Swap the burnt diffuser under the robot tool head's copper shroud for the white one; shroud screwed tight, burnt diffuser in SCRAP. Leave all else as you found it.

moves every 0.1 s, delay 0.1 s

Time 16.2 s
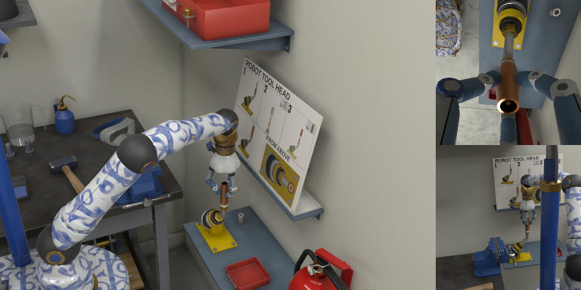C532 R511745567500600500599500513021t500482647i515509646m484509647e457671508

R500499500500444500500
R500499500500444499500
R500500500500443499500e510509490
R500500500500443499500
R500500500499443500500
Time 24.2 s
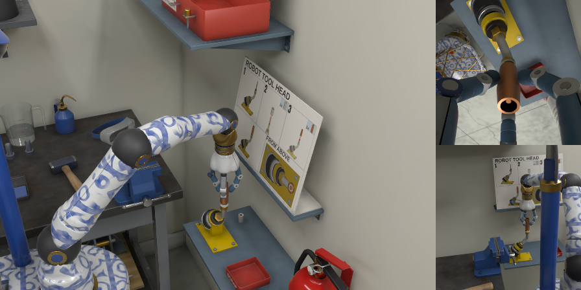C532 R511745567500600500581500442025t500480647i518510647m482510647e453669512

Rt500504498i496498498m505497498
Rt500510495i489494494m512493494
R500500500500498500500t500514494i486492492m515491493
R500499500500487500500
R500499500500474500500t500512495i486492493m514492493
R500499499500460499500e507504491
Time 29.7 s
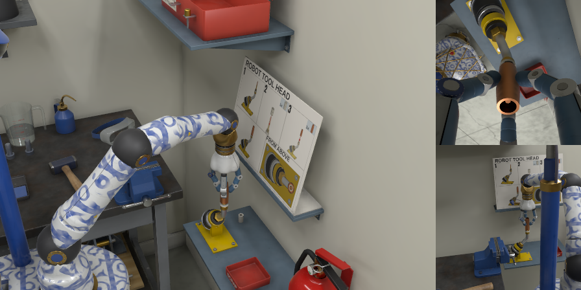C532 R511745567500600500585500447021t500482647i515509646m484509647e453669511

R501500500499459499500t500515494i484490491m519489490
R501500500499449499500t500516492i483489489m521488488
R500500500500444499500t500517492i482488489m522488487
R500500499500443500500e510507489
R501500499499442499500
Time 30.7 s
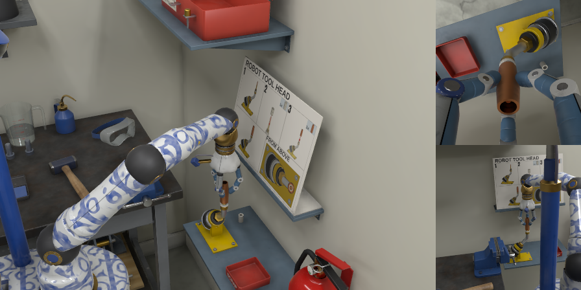C532 R511744567500600500527500596020t500482647i515509646m484509647e462675503

R500500500500443499500
R501500499500443499500e511512492
R500499500500443499500
R500498500500444499500
R500497500499452499500e509510496
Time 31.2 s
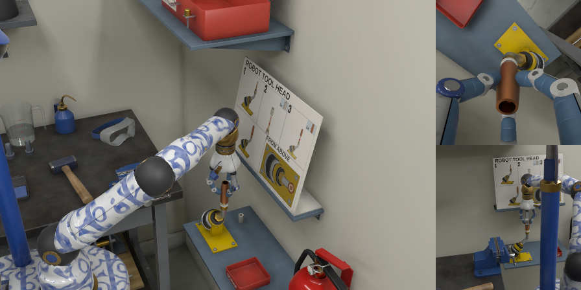C532 R511744567500600500431500572020t500482647i516509646m485509647e467681499

R500496500499463499500
R500497500500480500500
R500499500500493500500
Rt500515493i484491490m517489490
Rt500512494i486493492m514491492
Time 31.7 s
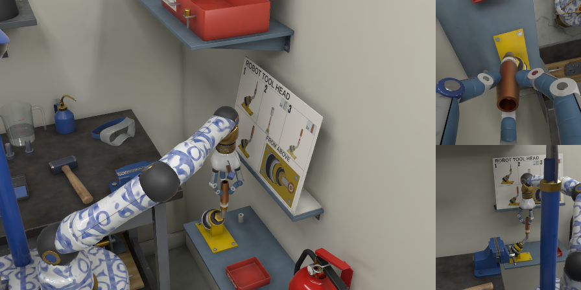C532 R511743567500600500406500534020t500482647i516508646m484509647e470684498

hold
R500498500
R500496500
R499495500
R499496500
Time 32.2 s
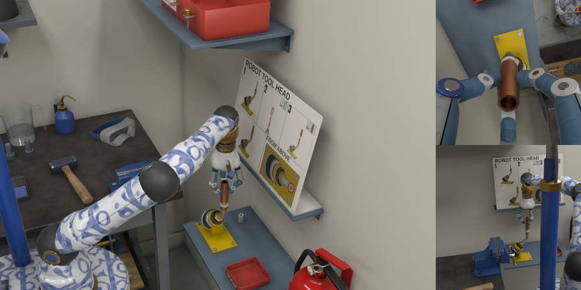C532 R511742567500600500406500535021t500482646i516509646m484509647e469684498

hold
R500498499
Rt500513494i483491491m517490491
R500499500t500515493i481490489m519489489
R500498500t500516492i480489488m520489488
R500491500t500515493i481490489m519489489
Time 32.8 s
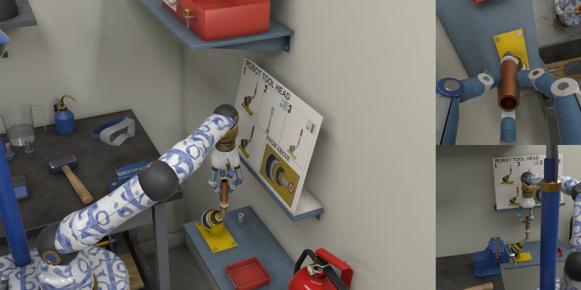C532 R511741567500600500406500535020t500482646i516509646m484509647e469683498

R500482500i482490490m519490490
R500474500t500514493m518490490
R499468500
R499466499t500514494i483491491
R497470497500499500500
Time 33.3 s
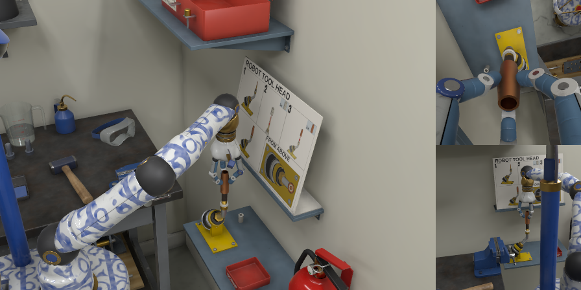C532 R511731567500600500406500535020t500482646i516509646m484509647e467681500

R490493490500496500500t500513494e496496487
R483518482500495500500
R484535477500494500500
R487543478500494500500
R493548481500495501500m517491491
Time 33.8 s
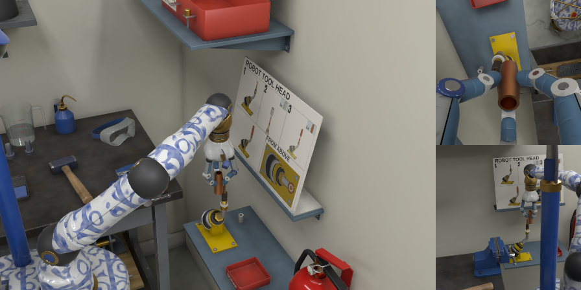C532 R505735560501600500404501527020t500482646i516509646m484509647e464678488

R499549482500495501500
R503549484500495500500e511518482
R504550484500495500500
R505550485500495500500
R505549486500495500500
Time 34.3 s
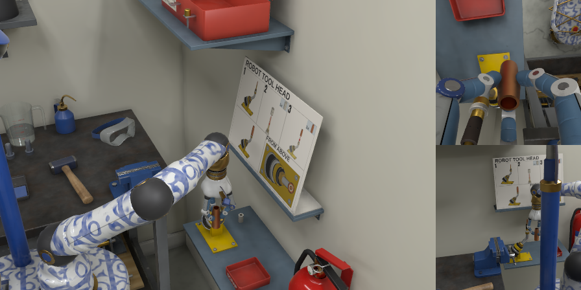C532 R505761551500600500402500518020t500482646i516509646m484509647e469687479

R503548488500495500500
R503544491500495500500e511521493
R502536495500496500500e510519496
R500527497e507513499
R500519499500499499500e505508500
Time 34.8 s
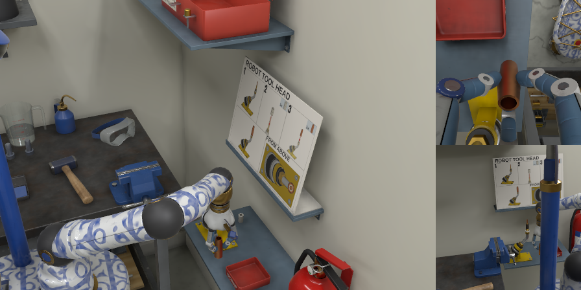C532 R506784546499600500401499510020t500482646i516509646m484509647e474696477

R500514500
R500512500
R499511500
R500506500
R500502500
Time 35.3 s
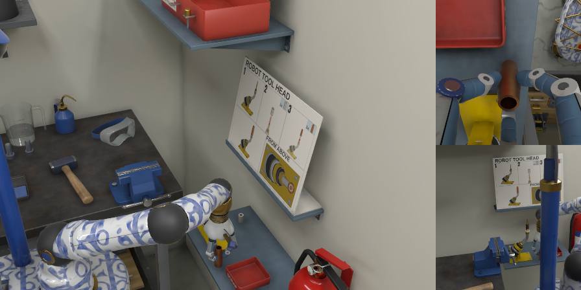C532 R506791546500600500400500509020t500482646i516509646m484509647e476699477

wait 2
Rt500507497i491496496m509495496
R500500500t500499500i499500500m501500500
R500499500i501500500m499500500
R500497500t500499500i501501500m499501500
R500489500t500498500i501501500m498501500
R500481500t500498500i502501500
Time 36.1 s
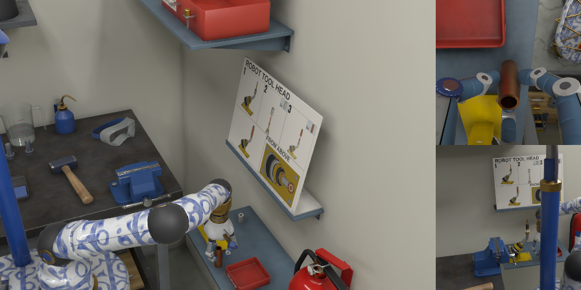C532 R506791546500600500400500510025t500480647i518510647m482511647e476699477

R500473500501502500500t500492500i507504500m493504500
R500468499503506500500t500498500i502501500m498501500
R500462500506514499500t500494500i505503500m494503499e484482486
R500459500509521497500e480480482
R501457500511524497500t500496500
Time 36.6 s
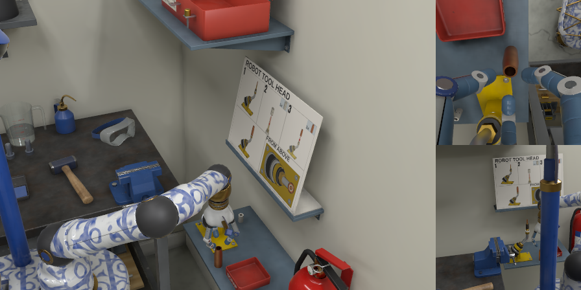C532 R506772546504600508404501528039t500473647i524514647m477514647e468689472

R501455500512525497500
R501455501512526497500
R501455502512526497500
R502458505512526498500
R502461509512526498500
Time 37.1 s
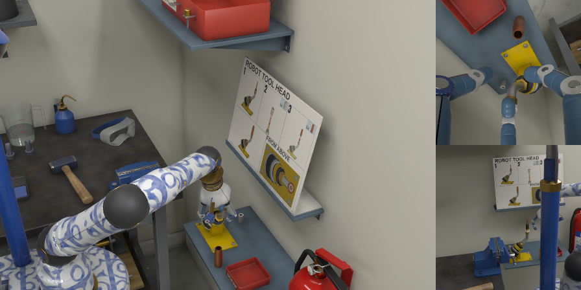C532 R507751547516596523424497565042t500471647i525514647m475515646e456677467

R502466515512525497500e477480506
R502471521512525497500
R503476528512526497500
R503481533512526497500
R503492531511524497500
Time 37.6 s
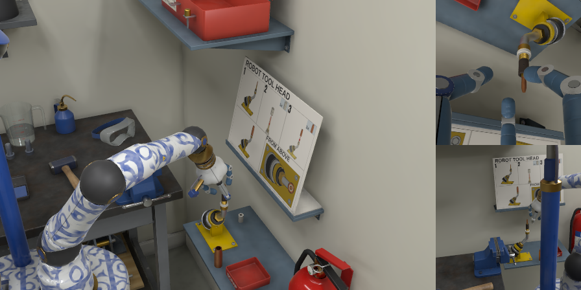C532 R509734560536588530467482593042t500471647i525514647m475515646e441663476

R502502525510521497500
R501512515508515497500
R500520506505508498500
R500524500502503499500
R500525499500501500500
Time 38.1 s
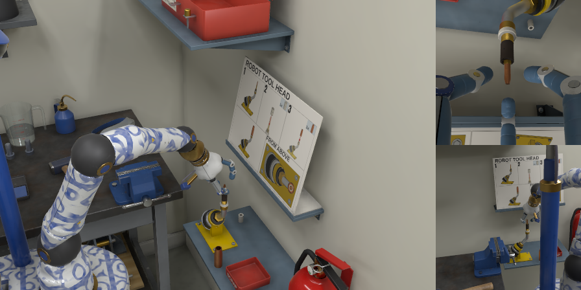C532 R511740567547583530488472595042t500471647i525514647m475515646e436658487

R499523499
R500519500t500503500i497499500m502499500
R500511500t500506500i495497500m504498500
hold
Rt500506500i495497500m504498500
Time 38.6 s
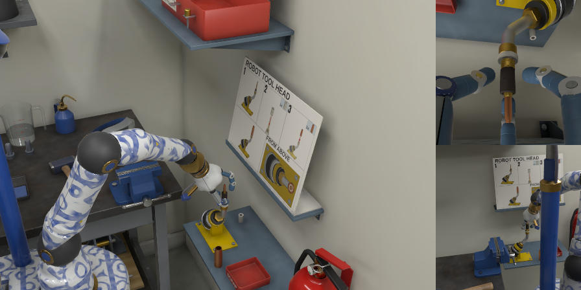C532 R511749567547583530489472595036t500475647i522513647m477513646e438659491

Rt500506500i495497500m504498500
Rt500505500i495497500m504498500
Rt500506500i495497500m504498500
Rt500505500i495497500m504498500
Rt500506500i495497500m504497500
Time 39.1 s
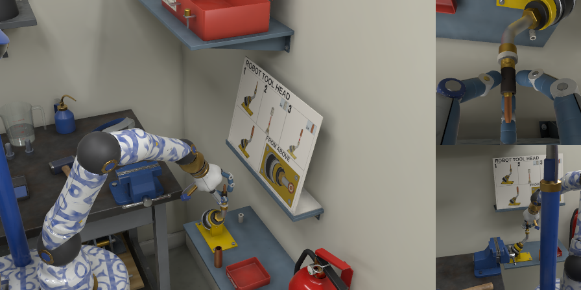C532 R510749567547583530489472595020t500484647i515509647m483510646e438659491

R500500500t500500499i499499499m504497500
Rm504497500
Rt500505498i496497498m502499499
Rt500509497i492495496m505498497
Rt500510497i491495496m505497497
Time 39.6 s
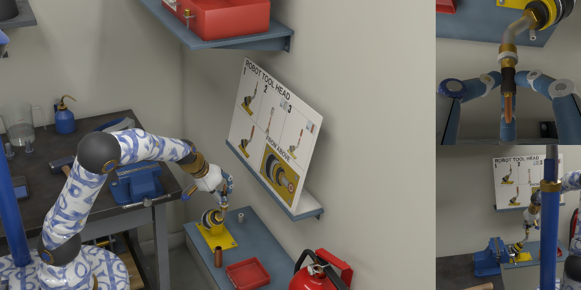C532 R510749567547583530489472595016t500484647i514508647m486508647e438659491

Rt500508497m505497497
Ri492494496
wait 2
R500491500
R500482500e497499492
R500476500
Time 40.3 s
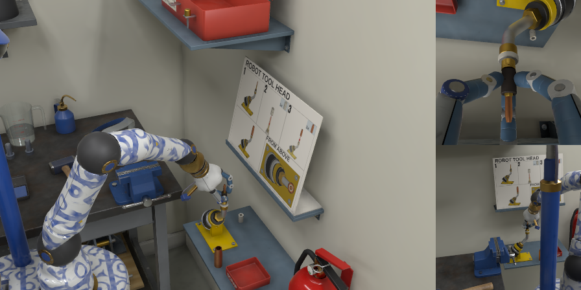C532 R510747567547583530489473595015t500485647i514508647m486508646e437658489

R500474500
R500473501
R501474499500501500500
R502480494500504502500
R502490487499507503500
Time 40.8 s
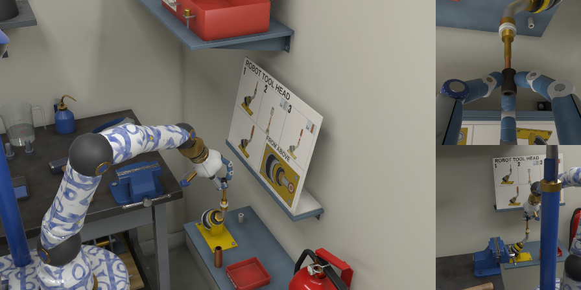C532 R510733567547583529490472596014t500486647i513509647m487508645e434657487

R504510478499509504500i493493497
R506529471499511505500
R508540469498512505500
R509542470498511505500
R511542471498511505500e520510498
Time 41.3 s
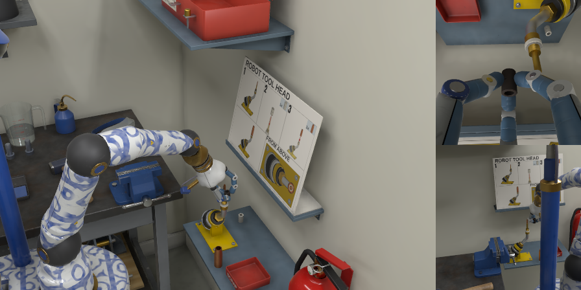C532 R513742555545587520507474596014t500486647i514508647m487508645e434657487

R514543471498512506500
R517544474498512506500
R519543476498511505500i493492496m503498499
R520543477498511504500
R521543479499512504500
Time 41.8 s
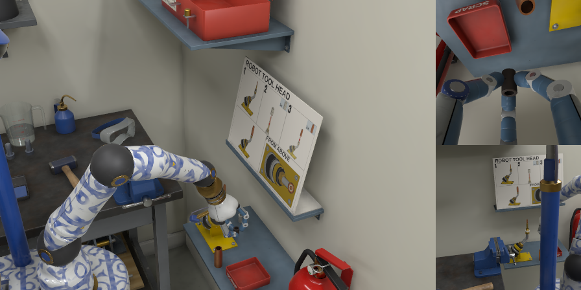C532 R520765540539592509529479593014t500486647i514508647m487508645e448665486

R520540481499511504500e531525500
R519535483499509504500
R514526486499507503500
R510518491499505501500
R505508496
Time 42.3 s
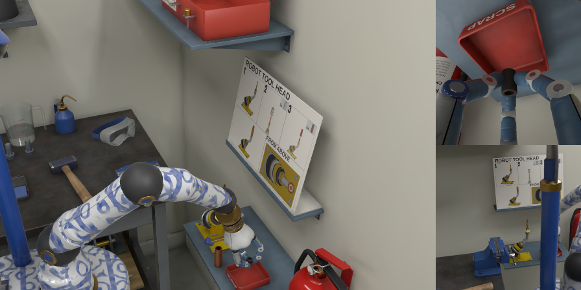C532 R530786530532595500547484586015t500486647i514508647m487508646e463678486

R502503499500501500500
hold
hold
hold
hold
R501503500501500496500
